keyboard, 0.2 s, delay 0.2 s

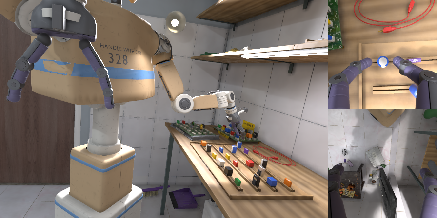R -160 65 336, 0 100 0, 98 0 18, 126, tips 0 -74 146, 0 74 147. L 463 311 1078, 51 86 8, 14 0 -99, 35, tips 0 26 146, 0 -25 147. Base. Camera 1204, 2 19 98, 99 -11 0

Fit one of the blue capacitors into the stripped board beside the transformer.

L> d1 f18 x3 thumb 0 3 1 index 0 -4 2
